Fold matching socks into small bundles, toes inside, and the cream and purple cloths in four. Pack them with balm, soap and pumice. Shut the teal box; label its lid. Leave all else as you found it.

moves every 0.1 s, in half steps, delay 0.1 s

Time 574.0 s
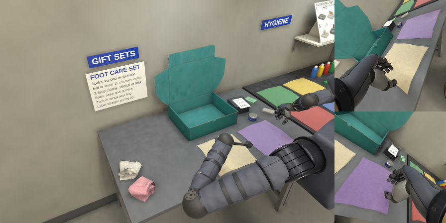C535 R651710516497600501468498595030t515524624i521569625m504569625r488570622l472572609e739641492 L563718464505600506481507402030t515476625i521431626m504430626r487431622l472428610e514678369

R439520461500492500500e435508537 L492516494498478499500
R441522462499492502500e435506533 L494516495499478497500
R444522464501492503500 L495516496499480497500
R447520463501494503500 L498518495500482500500
R448522461502494501500 L498518495500482500500
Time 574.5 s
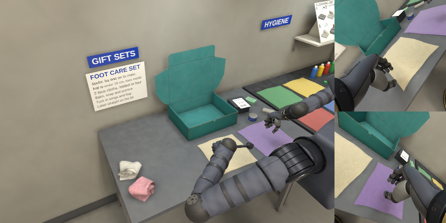C535 R634715505496600502461497592030t515524624i521569625m504569625r488570622l472572609e721644502 L561723462505600506502506400030t515475624i521431626m504430626r487431622l472428610e516681366

R448526457502494501500 L498518495500484500500
R450530451499496502500 L500520496500486500500
R451532449501496503500 L501522494500486500500
R454534449501496503500 L501522494499486502500
R460536449501496503500 L501522494499488502500
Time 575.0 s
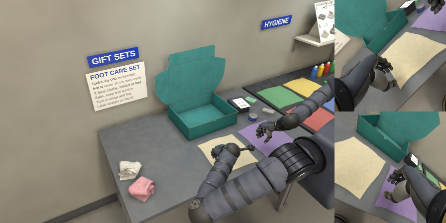C535 R619723492494600502456495590030t515524624i521569625m504569625r488570622l472572609e701653506 L561728461505600507517506402030t515475624i521431626m504430626r487431622l472428610e519686365

R463536453502494501500 L500522496500488500500
R468536460502494501500 L500522496502486501500
R477536469499496502500 L502524496502486501500
R486536478499496502500 L501526498500490500500
R492532489 L502526501500494500500
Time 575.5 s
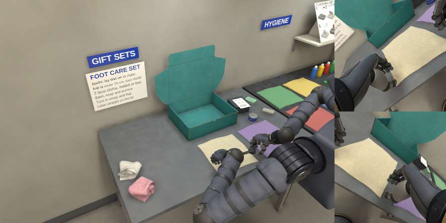C535 R610733480493600503452494588030t515524624i521569625m504569625r488570622l472572609e686663505 L561735459503600508530507405030t515475624i521431626m504430626r487431622l472428610e523692363

R496530494 L502524501500496500500
R497530496 L501524498
R499526497 L500524500
R499522497 L500520500
R499518497 L500516500
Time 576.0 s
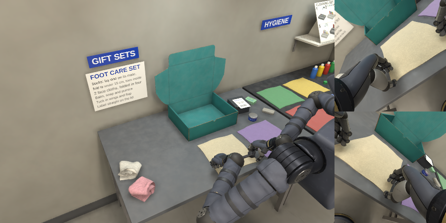C535 R608741478493600503452494587030t515524624i521569625m504569625r488570622l472572609e684668503 L561742459503600508533506406030t515475624i521431626m504430626r487431622l472428610e526695362

R500516500 L500514500
R502512501 L500512500
R500508500 L500508500
R500504500 L500504500
hold
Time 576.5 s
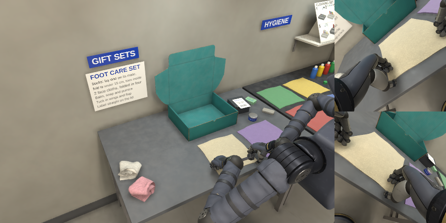C535 R608745478492600503452494587030t515524624i521569625m504569625r488570622l472572609e683671502 L561745459503600508533506406030t515475624i521431626m504430626r487431622l472428610e527696362

hold
R500502500
R500504500 L500502500
R500504500
R500504500i500501500 L500504500m500501500
R500506500
Rm500501501
Rt500503500i500499500m500500501r500494500l500494500 Lt501496499i500503499m500501499r500506500l500506500
Rt501511498i500495499m500498499 Lt501489498i500506499m500503499
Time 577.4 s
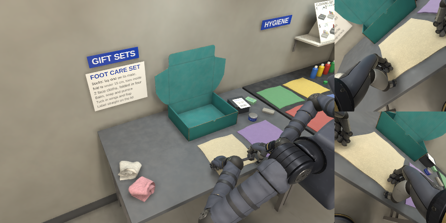C535 R608746478492600503452494587030t515524624i521569625m504569625r488570622l472572609e683671502 L561746460503600508533507406030t515475624i521431626m504431625r487431622l472428610e527697362

Rt502518495i500492498m500496498 Lt502482495i500510497m500505498
Rt502518495i500491498m500495499r500498500l500498500 Lt502483495i500509498m500505499l500502500
Ri500493499m500496500r500498500 L500502500t501488496i500507498m500504499r500502500l500502500
R501506498i500495499m500496500r500498500l500498500 L500502500i500505499m500503500l500503500
Rt500504499i500495499m500496500r500497500l500497500 L500502500t500496499r500503500
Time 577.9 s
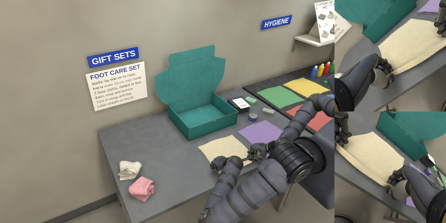C535 R608746478492600503452493587005t517542620i521561624m504564624r488563622l472566609e683671502 L561746460503600508533506406004t516457620i521440623m504437623r487437622l472435610e527697362

Rt500502500i500496499r500497500l500497500 L500504500t500499501i500503500m500501501l500503500
Rt499499501i500498500m500499501 Lt499503502i500501501m500500501r500502500
Rt499496502i500500501r500498500l500498500 Lt499505502i500500501r500502500l500502500
Rt499501500i500497499m500498500 Lm500500501r500503500l500502500
R503508499i500497499m500498500l500498500 Lt500504501l500502500
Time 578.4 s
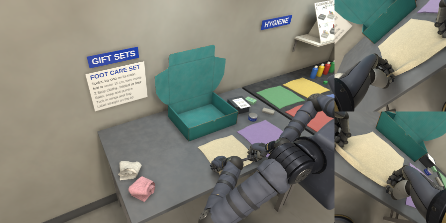C535 R608746478492600503452493587006t516540621i521560624m504562624r488560622l472562609e683671502 L561746460503600508533507406006t516461622i521441624m504439624r487441622l472439610e527697362

Rt500508498i500494499m500496500r500499500 Lt500497500i500502500m500501501
Rt501509497i499494499 Lt501490497i499505499m500503500
Rr500499500l500499500 Lt501487495i499507497m500504499
Rt501510496i499492498m500495499r500498500l500498500 Lt501488495i500508497m500504499r500502500l501502500
L500502500
R503508499
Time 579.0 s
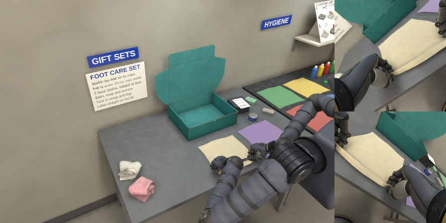C535 R608746478492600503452493587003t516542622i520559624m504560624r488557622l472560609e683671502 L561746460503600508533507406001t515458621i521442624m504442623r487443622l472441610e527697362

Rt501511496r500499500l501499500 L500504500t501490496
R503508499i500492497 Li499508498
Rm500496499l500499500 Lm500502500
Rt501512495r500499500l500499500 Lt501489496l500501500
R503506499 Lm500503500r500501500
R503508499 Li499508497
Rm501496499 Lt501488495i499509497m500503499r500502500l500501500
hold
Li500509497m500503499
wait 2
R503504499m500496499 L498500499498500499500
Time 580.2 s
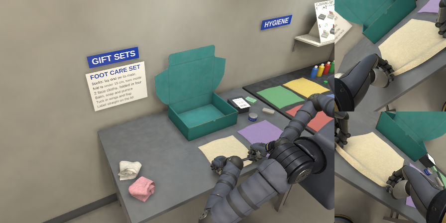C535 R608746478492600503452493587002t516542622i521558624m504559624r488555621l472557609e683671502 L561746460503600508533507406000t516458622i521443625m504443624r487447622l473444610e527697362

R502500501 L498496499
R500494500496500500500 L500492500499500497500
R502488501m500496499l500499500 L499486502497500496500l500501500
R501484503496500500500i500491497 L498482504498500495500t501487495
R498480504495500502500 L498478504498500495500
